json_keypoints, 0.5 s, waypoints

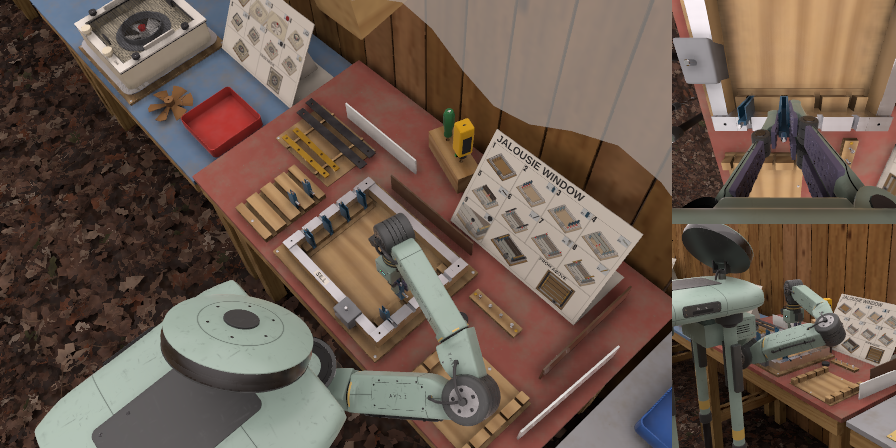R 536 59 121, 0 0 -100, 100 0 0, 11. Base. Camera 117 -482 1520, 25 47 -85, 77 -63 -12
{"arm": {"points": [536.2, 59.1, 240.6, 520.7, 59.1, 120.6, 551.7, 59.1, 120.6]}, "base": [0.0, 0.0, 0.000]}

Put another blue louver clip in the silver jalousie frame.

{"arm": {"points": [536.7, 50.7, 218.6, 526.9, 50.6, 98.6, 547.2, 50.7, 98.6]}, "base": [-0.3, -0.3, 0.000]}
